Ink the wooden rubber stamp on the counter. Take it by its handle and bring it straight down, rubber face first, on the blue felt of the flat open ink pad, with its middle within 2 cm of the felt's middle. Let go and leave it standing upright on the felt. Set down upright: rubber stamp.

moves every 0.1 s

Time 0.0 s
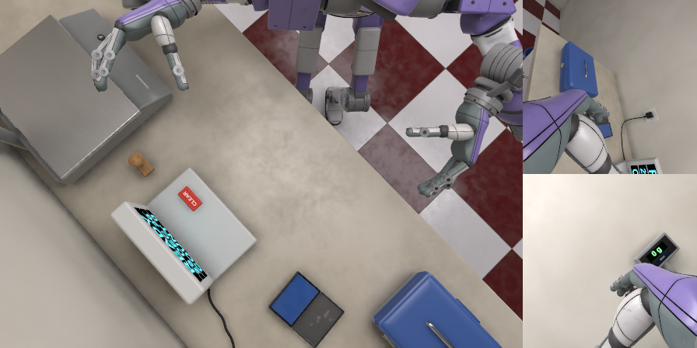C583 R453648301503511401402479495096t515488623i521606624m504606625r487607622e434706375 L570683278407510465464461585096t515512623i521394624m504394625r487393622e651728312

hold
R500498500 L500498500
R500492501e500494499 L500492501e494497499
R500484502e500487498 L500484501e490492499
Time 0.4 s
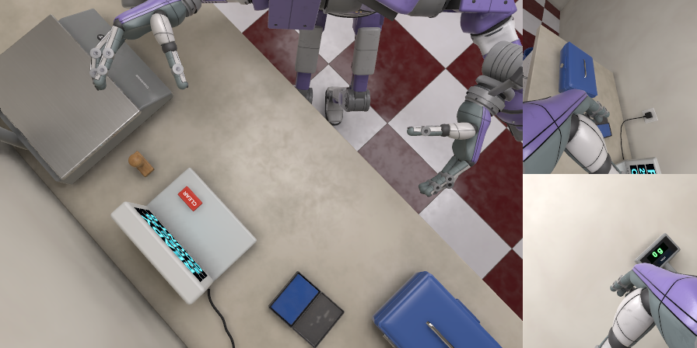C583 R453647301503511401402479495096t515488623i521606624m504606625r487607622e434705375 L570682278407510465464461585096t515512623i521394624m504394625r487393622e650727312

R500477502499500500500e500480499 L500477501499500500500e489485499
R500473501e500474501 L500472500e489480497
R500472501e500472502 L500471501e490478498
R500473501e500473502 L500472501e492478500
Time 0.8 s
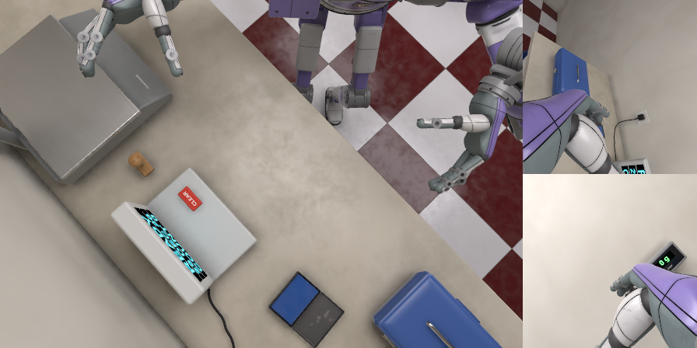C583 R453635302503510401402479495096t515488623i521606624m504606625r487607622e434695375 L570669278407510465465461585096t515512623i521394624m504394625r487393622e645719311

R500477501e500477502 L500478500e495481503
R500477501e500478502 L500478500e496481504
R500476501e500476503 L500476501e495480504
R500478500499500500500e500477503 L500477501499500500500e495481506
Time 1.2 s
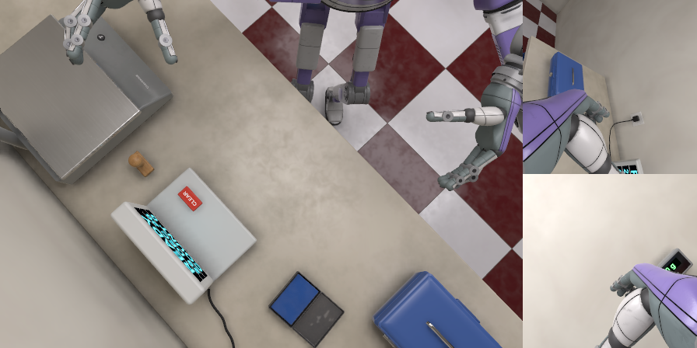C583 R453625303503510401402479495096t515488623i521606624m504606625r487607622e435685376 L570659278407510465465461585096t515512623i521394624m504394625r487393622e643711312

R500480500e500479503 L500479500e496483507
R500480500500500500500e501479503 L500480499e495483507
R500480499e501478503 L500480499e494484508
R500484498501500500500e501481502 L500485499501500500500e494487511
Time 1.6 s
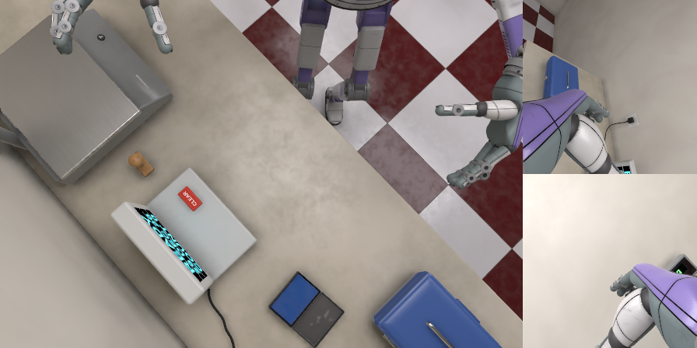C583 R453617302503510401402479495096t515488623i521606624m504606625r487607622e435676377 L570651278407509466465462585096t515512623i521394624m504394625r487393622e641704315

R500491497e502489499 L500492498e494494514
R500499496501500500500e501498496 L500501497502500500500e494501509
R500502497501500500500 Le495503503
hold
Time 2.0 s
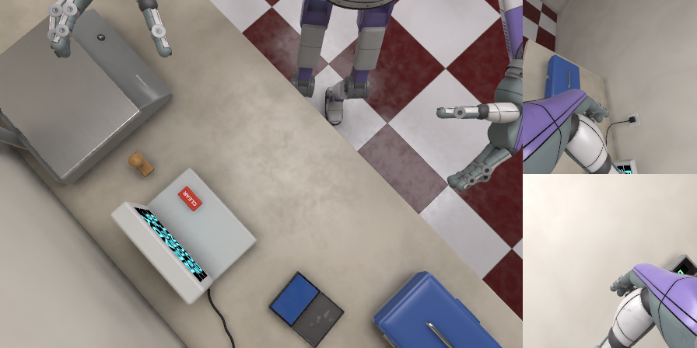C583 R453617301503511401402479495096t515488623i521606624m504606625r487607622e435674376 L570652277407510466465460585096t515512623i521394624m504394625r487393622e639704319

hold
hold
R495506497502500502500t500503501i500497501m500497500r500497500
R489516492505500503500t500508501i500492501m500491500r500491500
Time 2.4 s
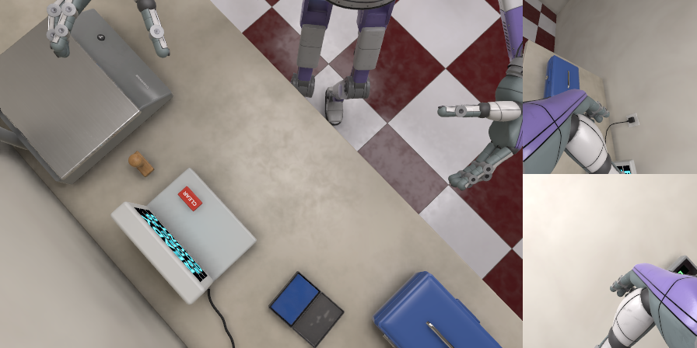C583 R452617301503512401403478495096t515489623i521605624m504606625r487606622e435675376 L570651278407510466465460585096t515512623i521394624m504394625r487393622e639703318

R483528488508500505500t500512501i500489501m500488500r500488500
R480535488510501507500t500512500i500488500m500488500r500488500
R479544489512501508500t500505501i500498500m500499500r500495500
R480549491513501508500t501520500i500489501m500494500r500496500
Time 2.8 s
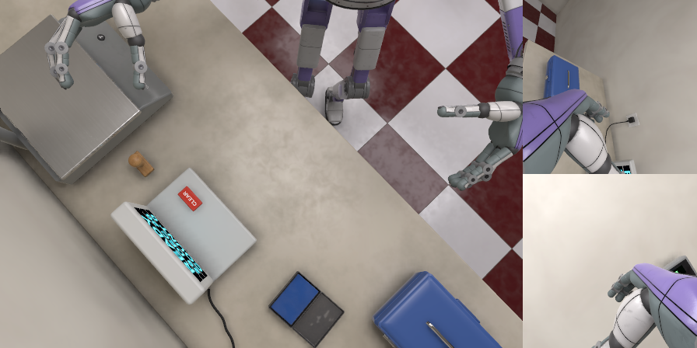C583 R444634296500528404405470491076t515502625i521593626m504594625r488592622e439691372 L570651277407510466465460585096t515512623i521394624m504394625r487393622e639703318

R483551493513501508500t500501500i500501500m500499500
R485552495513501509500t500515499i500492500m500495500e515537515
R487553497513501509500t499493499i500502499m500499500e516534520
R488555498513501509500m500499500e517532523
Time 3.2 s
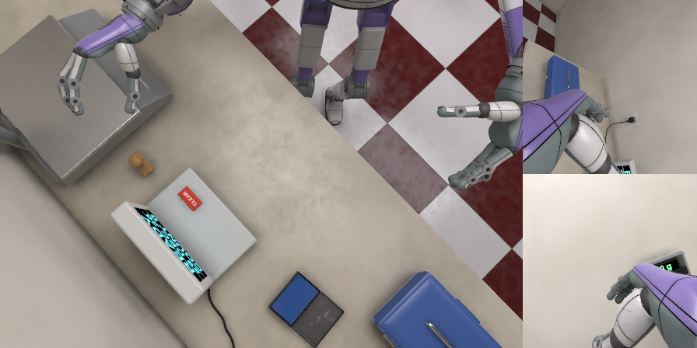C583 R437657294494545411410460485063t515510625i521587626m504589625r488590622e446708378 L570651277407510466465460585096t515512623i521394624m504394625r487393622e639703318

R490553500513501509500e518528524
R491555501514501509500e518524526
R493556502514501508500e518521528
R494557503513501508500e518518528
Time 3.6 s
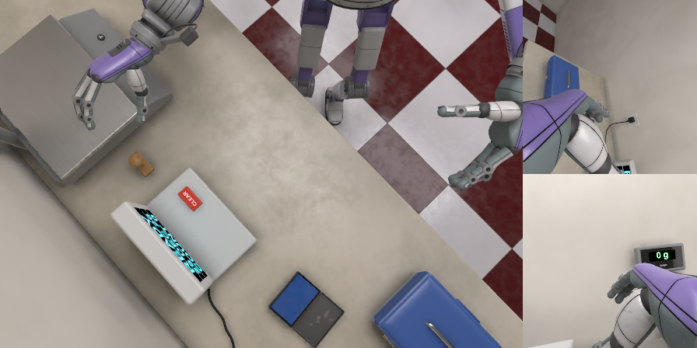C583 R434680295487560421415453478070t514505624i521589625m504589625r488590622e453718388 L570651277407510466465460585096t515512623i521394624m504394625r487393622e639703318

R495556503513501508500e517515527
R496556503513501509500e516512526
R498554503513501509500
R499555503513501508500
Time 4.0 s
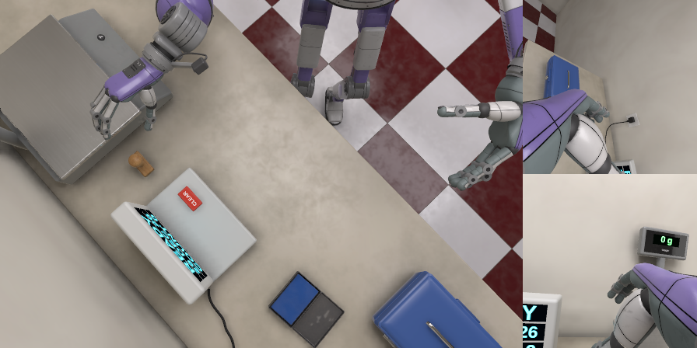C583 R432701296479570432420447471070t514505624i521590625m504589625r488590622e460724399 L570651277407510466465460585096t515512623i521394624m504394625r487393622e639703318

R499550502512501507500
R500543501510500506500
R500532499508500505500e505502506
R501523497506500504500e502501502
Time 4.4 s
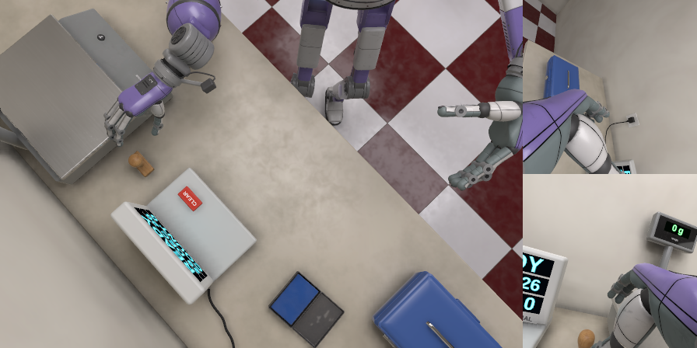C583 R431720297471577443425445463070t514505624i521590625m504589625r488590622e465727404 L570651278407510466465460585096t515512623i521394624m504394625r487393622e639703318

R500511497e500500499
R500504499
hold
hold
hold
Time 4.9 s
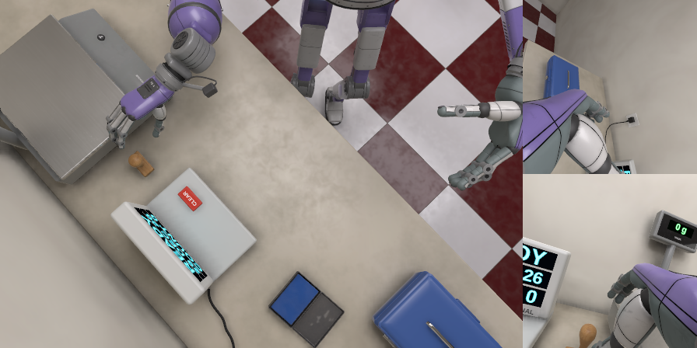C583 R431722297470578445426444462070t514505624i521590625m504589625r488590622e465727403 L570651278407510466465460585096t515512623i521394624m504394625r487393622e639703318

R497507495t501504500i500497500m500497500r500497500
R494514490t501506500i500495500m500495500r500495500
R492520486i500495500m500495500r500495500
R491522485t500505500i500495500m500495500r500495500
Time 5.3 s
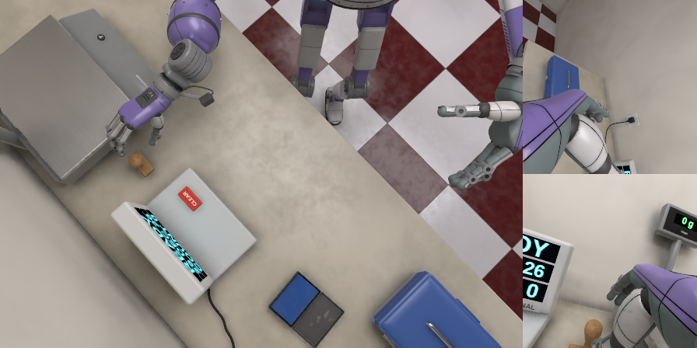C583 R429727293470578445426444462061t515510624i521585625m504585625r488586622e466728401 L570651277407510466465460585096t515512623i521394624m504394625r487393622e639703318

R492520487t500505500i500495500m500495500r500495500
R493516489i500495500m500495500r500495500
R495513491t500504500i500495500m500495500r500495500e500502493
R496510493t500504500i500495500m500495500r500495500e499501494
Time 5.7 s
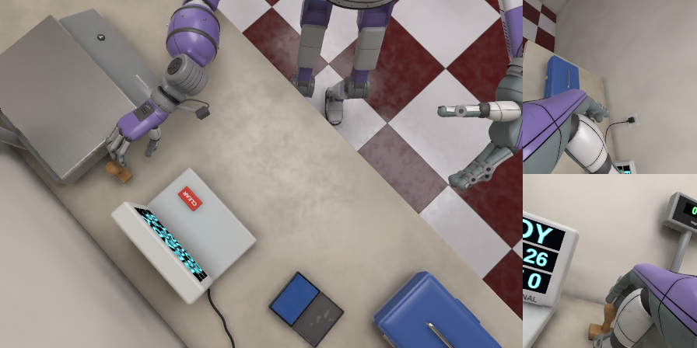C583 R426734288470578445426444462048t515515624i521578625m504578625r488579622e467730398 L570651277407510466465460585096t515512623i521394624m504394625r487393622e639703318

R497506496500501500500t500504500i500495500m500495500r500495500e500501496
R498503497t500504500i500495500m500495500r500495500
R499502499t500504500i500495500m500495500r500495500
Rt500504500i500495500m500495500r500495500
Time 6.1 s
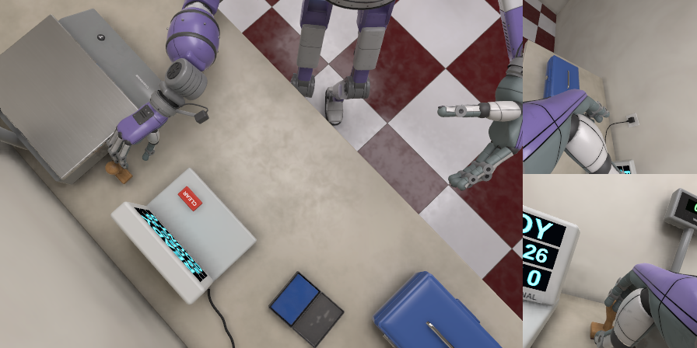C583 R426736287469578445426444463037t515520624i521572625m504572625r488572622e467730396 L570651277407510466465460585096t515512623i521394624m504394625r487393622e639703318

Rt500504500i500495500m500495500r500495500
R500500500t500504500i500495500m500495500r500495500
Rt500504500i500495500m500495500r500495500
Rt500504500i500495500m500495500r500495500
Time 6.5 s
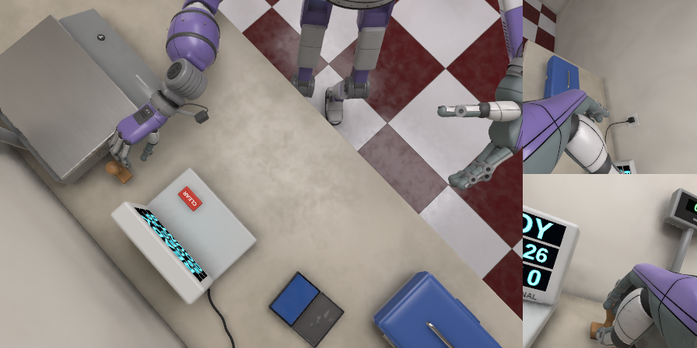C583 R426736287469578445426444463025t515525624i521565625m504565626r488566622e467730396 L570651277407510466465460585096t515512623i521394624m504394625r487393622e639703318

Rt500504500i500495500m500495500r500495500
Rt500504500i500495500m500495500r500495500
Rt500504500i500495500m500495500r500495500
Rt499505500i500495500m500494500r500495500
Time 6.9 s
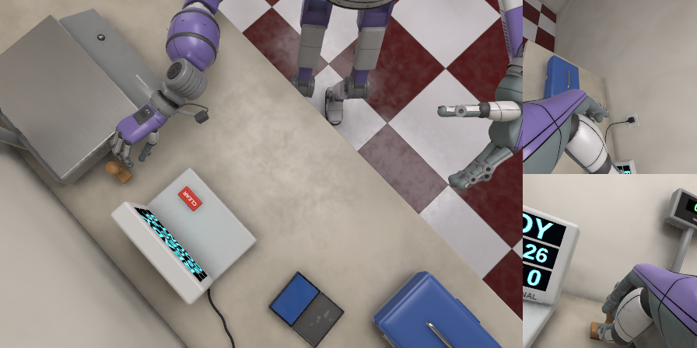C583 R426736287469578445426444463014t516530624i521559626m504559626r488559622e467730396 L570651277407510466465460585096t515512623i521394624m504394625r487393622e639703318

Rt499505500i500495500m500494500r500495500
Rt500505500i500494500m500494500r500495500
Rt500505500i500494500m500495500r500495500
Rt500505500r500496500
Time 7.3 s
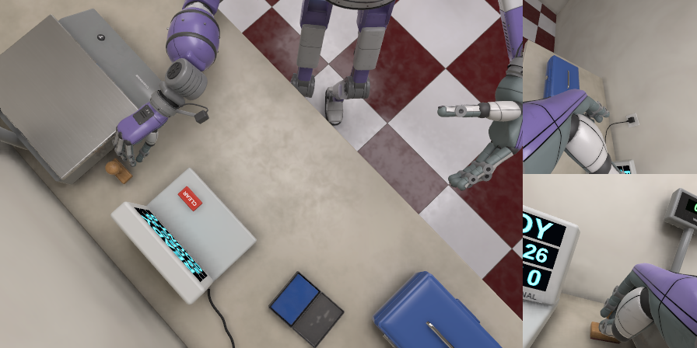C583 R426736287469578445426444463001t515536624i521552626m504552626r488553622e467730396 L570651277407510466465460585096t515512623i521394624m504394625r487393622e639703318

R500499500502499501500t500496500i500510500m500510500r500509500
R501496501504498503500t500489500i500517501m500514500r500515500
R502493502508497506500t500484500i500520500m500516500r500519500
R503491502511497509500t500483500i500518499m500518500r500517500
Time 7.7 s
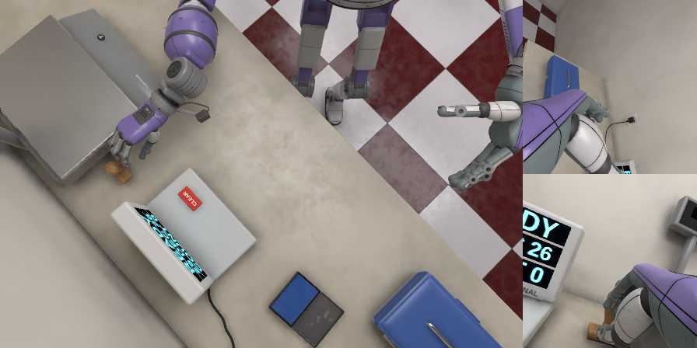C583 R426734288466580450430443456030t515524625i521570626m504567626r488570622e465728397 L570651278407510466465460585096t515512623i521394624m504394625r487393622e639703318

R503489501513496511500t500482500i500517499m500520500r500518500
R503488501514496512500t500483500i500517500m500519500r500517500
R502487500515496512500i500511500
R501487497515495512500
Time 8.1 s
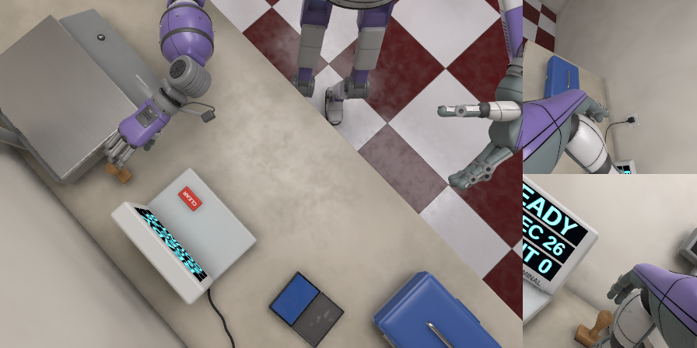C583 R427729289455582464443443441068t515505625i521589626m504588626r488589622e457722395 L570651278407510466465460585096t515512623i521394624m504394625r487393622e639703318

R500487495515495512500
R499489494515496512500
R498491493514496511500e482478486
R497492492513496511500e484478486
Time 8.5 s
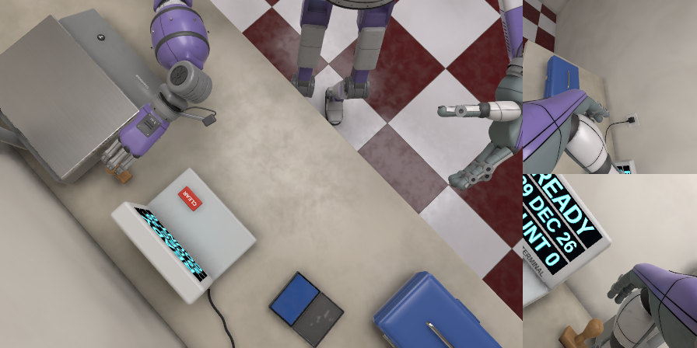C583 R425725286443579477456448427070t515504625i521589626m504589626r488589622e449713389 L570651277407510466465460585096t515512623i521394624m504394625r487393622e639703318

R497494493511496509500
R498496494508497507500
R499498496505499504500
hold
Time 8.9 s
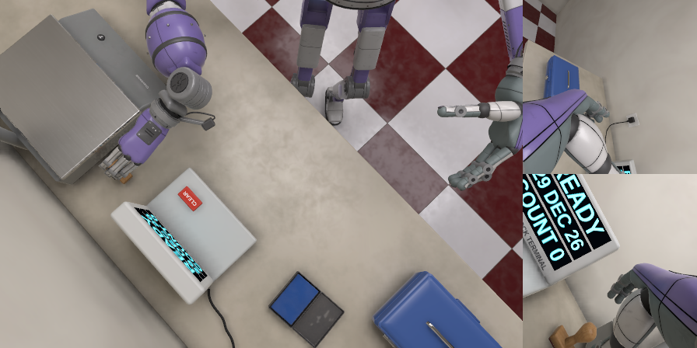C583 R425723285437576483463452421070t515504625i521589626m504589626r488589622e446708385 L570651277407510466465460585096t515512623i521394624m504394625r487393622e639703319

hold
R500500500500499500500
hold
hold
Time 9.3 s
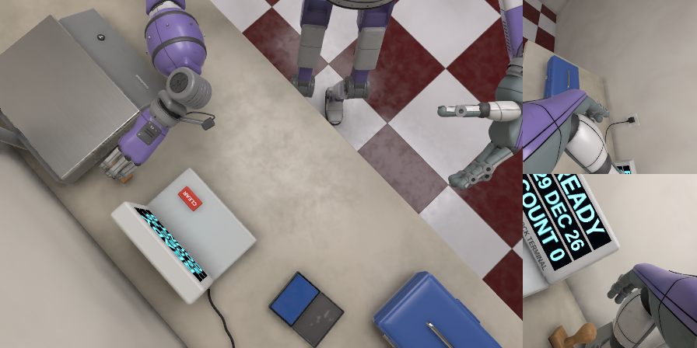C583 R425723285437576483464452420070t515504625i521589626m504589626r488589622e446708385 L570651278407510466465460585096t515512623i521394624m504394625r487393622e639703319

R495506499t500504500i500496500m500495500r500496500
R489513497
R484519496t500504500i500496500m500495500r500496500
R482520496t500504500i500496500m500495500r500496500
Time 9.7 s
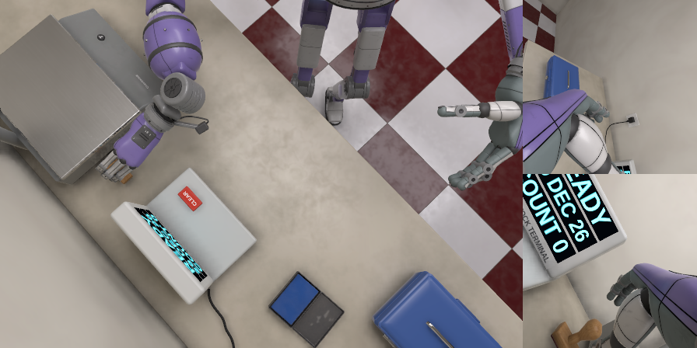C583 R420729283437576484464452420061t515508625i521585626m504584626r488585622e446709385 L570651277407510466465460585096t515512623i521394624m504394625r487393622e639703319

R484519496t500504500i500496500m500495500r500495500
R487516497t500504500i500496500m500494500r500495500
R490512497t500504500i500495500m500494500r500495500
R492509498t500504500i500495500m500494500r500495500
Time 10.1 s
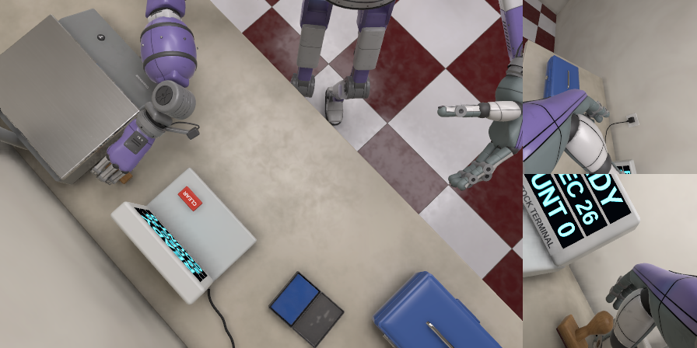C583 R415734282437576484464452420051t515513625i521580626m504577626r488580622e448711385 L570651277407510466465460585096t515512623i521394624m504394625r487393622e639703318

R495506499t500504500i500495500m500494500r500495500
R497504499t500504500i500494500m500494500r500494500
R499502500t500504500i500494500m500494500r500494499
Rt500505500i500494500m500494500r500494499
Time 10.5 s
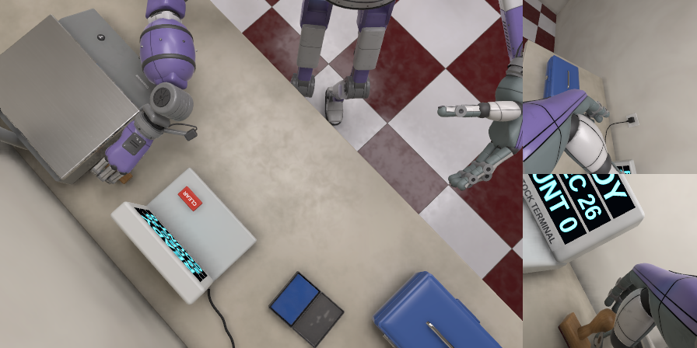C583 R414736282437576483464452420037t515518625i521572626m504568626r488571622e448711385 L570651277407510466465460585096t515512623i521394624m504394625r487393622e639703318

Rt500505500i500494500m500494500r500495500
Rt500505500i500494500m500494500r500496500
Rt500505500i500494500m500494500r500495500
Rt500501500i500494500m500499499r500495500
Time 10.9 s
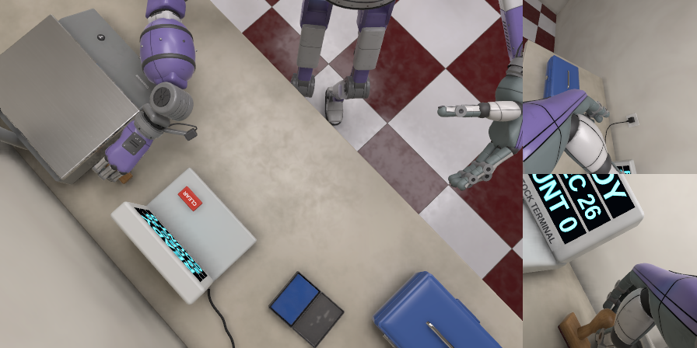C583 R414736282437576483464452420027t515522625i521565626m504563627r488565621e448711385 L570651277407510466465460585096t515512623i521394624m504394625r487393622e639703318

Ri500494500r500495500
Rt500506499i500498499m500496498r500493500
Rt500508499i500498499r500493500
hold
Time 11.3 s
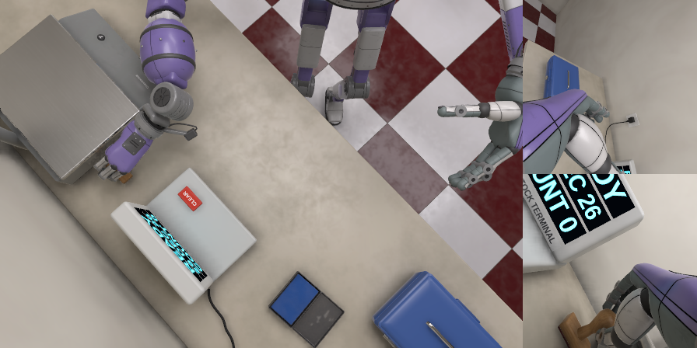C583 R414736282437576483464452420026t515523625i521564626m504563626r488557622e448711385 L570651277407510466465460585096t515512623i521394624m504394625r487393622e639703319

R500499500r500498500
R501492500i500497499m500496499e496494499
R502484500e493491499
R509475503e493489501
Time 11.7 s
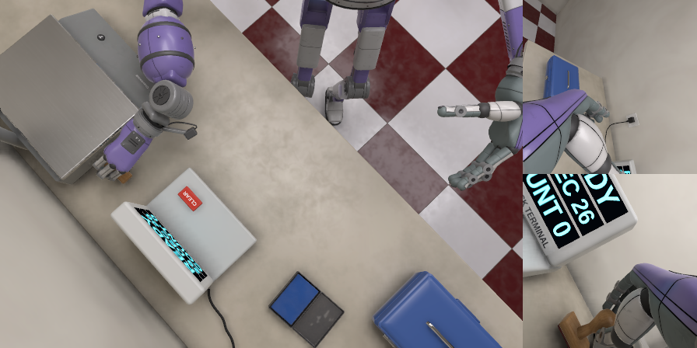C583 R414732282437576483464452420026t515522625i521563626m504563626r488556622e447709385 L570651277407510466465460585096t515512623i521394624m504394625r487393622e639703318

R518472507500499500500e494490504
R533474513500495501500e496491513
R545485517501491500500e499497519 L500501500
R552493517500487500500e501499522
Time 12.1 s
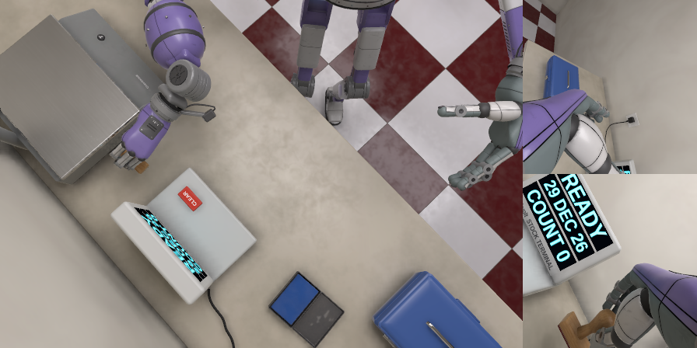C583 R426724286438575479469452418026t515522625i521563626m504563626r488556622e445706390 L570651277407510466465460585096t515512623i521394624m504394625r487393622e639703318

R555498513500484500500e502500519
R556500505500482500500e502500512
R556500498500481500500e500499503
R554501492500480500500e498497496
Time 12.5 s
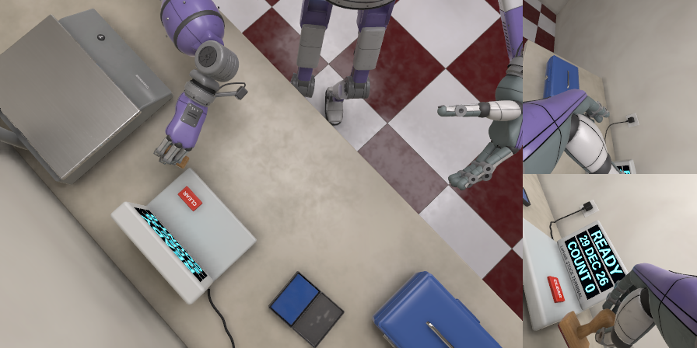C583 R452723288445575463493452413026t515522625i521563626m504563626r488556622e446706395 L570651278407510466465460585096t515512623i521394624m504394625r487393622e639703318

R550501488501480499500e496496490
R547500483500480499500e496495484
R544500479500480500500
R542500475500480500500
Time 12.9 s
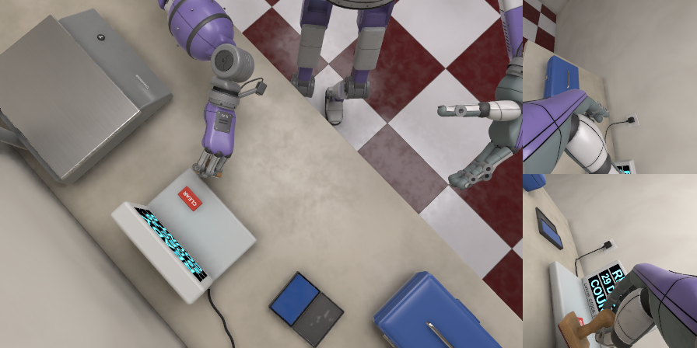C583 R471723281457575450517452414026t515522625i521563626m504563626r488556622e444705389 L570651278407510466465460585096t515512623i521394624m504394625r487393622e639703318

R540501473500480499500
R539500470500479499500
R538500468500479499500
R537500464500480500500
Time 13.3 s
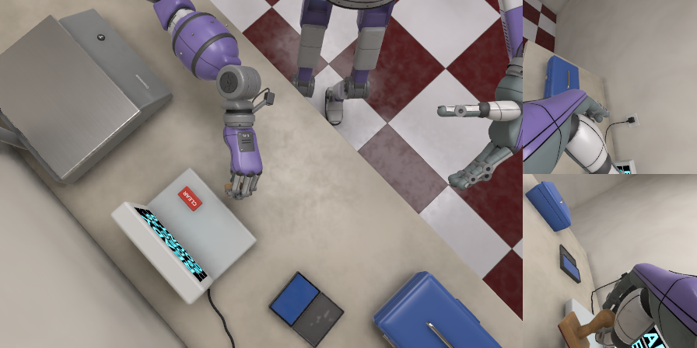C583 R488723268473576440541453422026t515522625i521563626m504563626r488556622e445706377 L569651278407510466465460585096t515512623i521394624m504394625r487393622e639703318

R537500460500480500500
R536499457500480499500
R534499455500482499500
R531499453499484499500
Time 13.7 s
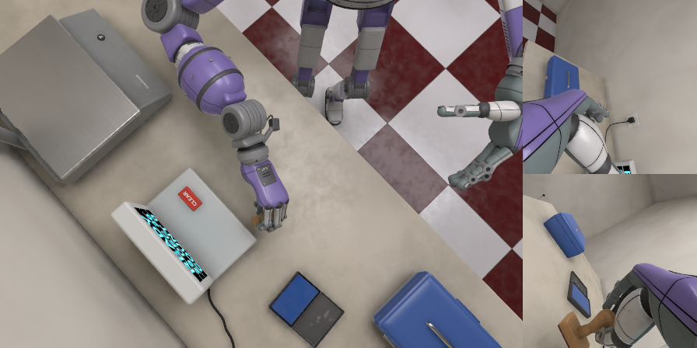C583 R503724251489576436559453434026t515522625i521563626m504563626r488556622e450707360 L569651278407510466465460585096t515512623i521394624m504394625r487393622e639703318

R529500451499486499500
R526499448500490499500
R523499447500494500500
R519499445
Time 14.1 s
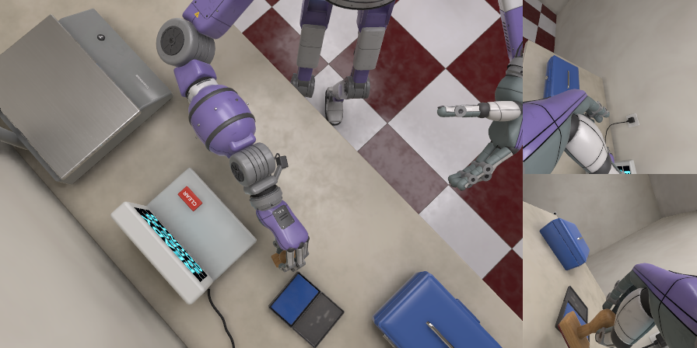C583 R514724230498576435567453443026t515522625i521563626m504563626r488556622e459704341 L569651278407510466465460585096t515512623i521394624m504394625r487393622e639703318

R515500444
R510501450
R507503457
R504506468
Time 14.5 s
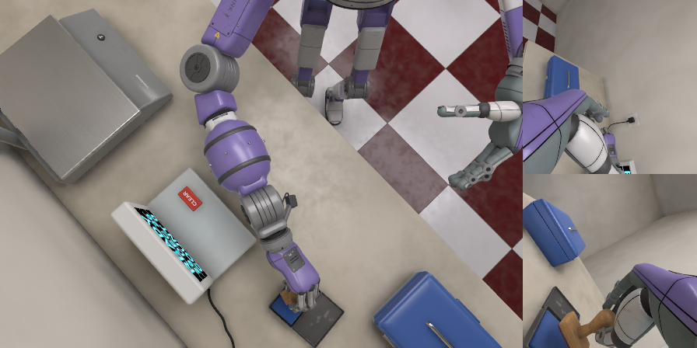C583 R518725211498576435567453443026t515522625i521563626m504563626r488556622e472699325 L570651277407510466465460585096t515512623i521394624m504394625r487393622e639703318

R502507479
R500505489
R500502496
hold
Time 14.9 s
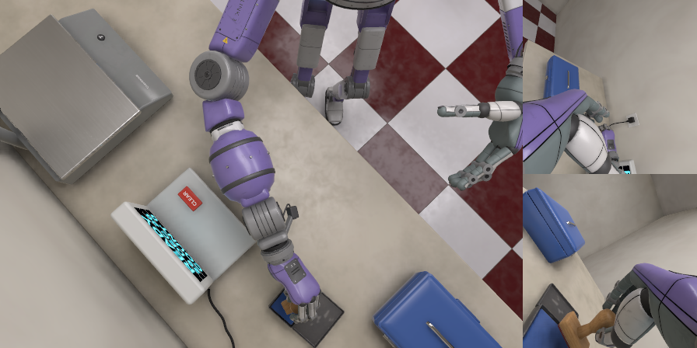C583 R519727208498576435567453443026t515522625i521563626m504563626r488556622e477697321 L570651277407510466465460585096t515512623i521394624m504394625r487393622e639703318

hold
R499505500
R499511500
R500514500
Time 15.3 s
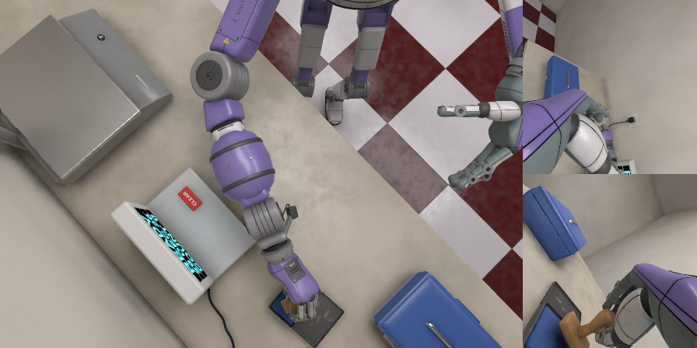C583 R518729208498576435567453443026t515522625i521563626m504563626r488556622e478698321 L570651278407510466465460585096t515512623i521394624m504394625r487393622e639703318

R500511500
R500509500
R500506500
R500503500
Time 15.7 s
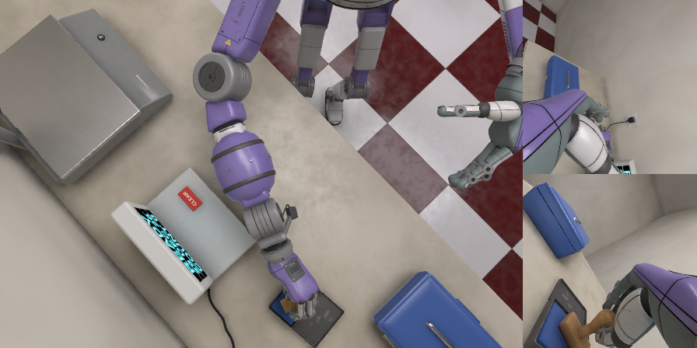C583 R518733208498576435567453443026t515522625i521563626m504563626r488556622e479699321 L570651278407510466465460585096t515512623i521394624m504394625r487393622e639703318

hold
hold
R500501500t501503500i500499500m500498500
R500502500t500499500i500499500m500499500
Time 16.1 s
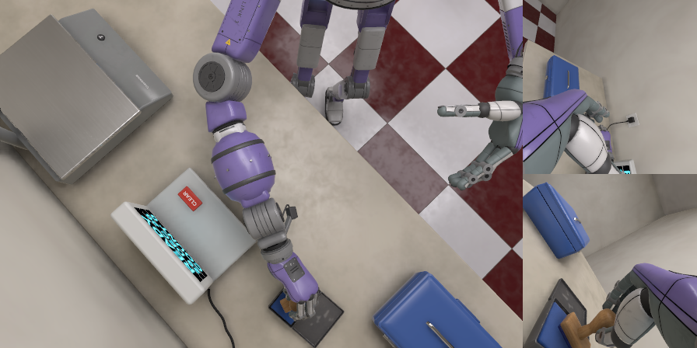C583 R518733208498576435567453443026t515522625i521564626m504563626r488556622e479699321 L570651278407510466465460585096t515512623i521394624m504394625r487393622e639703318

Ri500501500m500501500r500501500
Rt500498500i500502500m500502500r500502500
Rt500498500i500502500r500503500
Rt500497500i500503500m500503500r500504500
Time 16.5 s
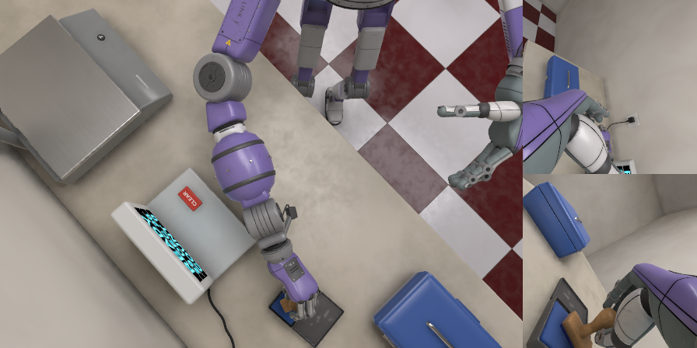C583 R518733208498576435567453443031t515520625i521566626m504565626r488559622e479700321 L569651277407510466465460585096t515512623i521394624m504394625r487393622e639703318

Rt500494499i500509499m500510499r500513500
Rt500490500i500514500m500515499r500518500
R500496503t500487500i500517500m500517499r500522500
R500491507t500487500i500515500m500515500r500515501
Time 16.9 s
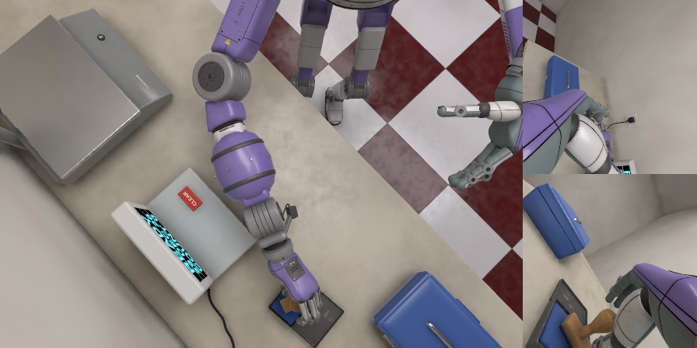C583 R519733208498576435567453443055t515510625i521580626m504580626r488577622e478700322 L570651277407510466465460585096t515512623i521394624m504394625r487393622e639703318

R500484513t500493500r500513500
R501478518t500498500
R501471522
R500466524e478496514
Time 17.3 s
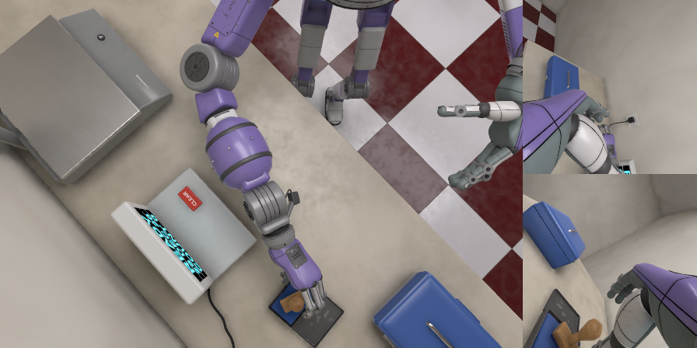C583 R519722216498576435567453443071t515504625i521589625m504589626r488590622e472701326 L570651278407510466465460585096t515512623i521394624m504394625r487393622e639703318

R500464525
R501463524
R502467520
R501471516
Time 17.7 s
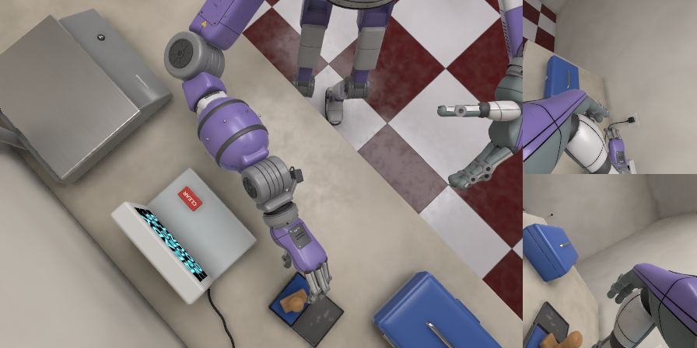C583 R519708225498576435567453443071t515504625i521589625m504589626r488590622e465698331 L570651278407510466465460585096t515512623i521394624m504394625r487393622e639703318

R500477512
R500485508
R500492504
hold
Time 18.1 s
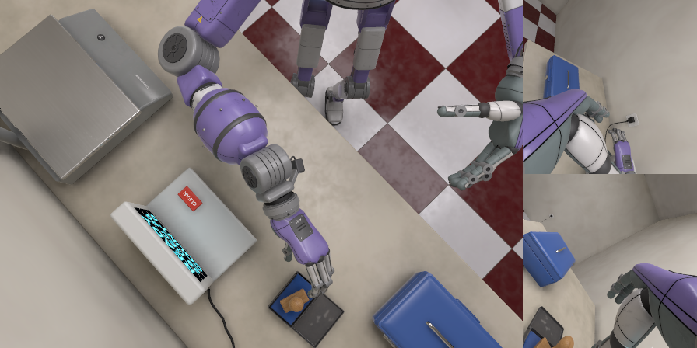C583 R519702228498576435567453443070t515504625i521589625m504589626r488590622e462696332 L570651278407510466465460585096t515512623i521394624m504394625r487393622e639703318

hold
hold
hold
hold
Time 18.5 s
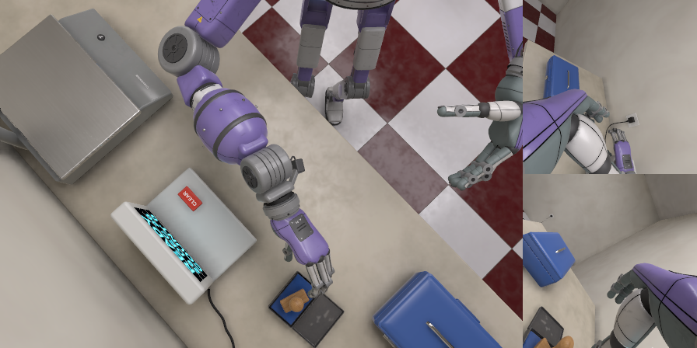C583 R519702228498576435567453443070t515504625i521589625m504589626r488590622e462696332 L570651278407510466465460585096t515512623i521394624m504394625r487393622e639703318

hold
hold
hold
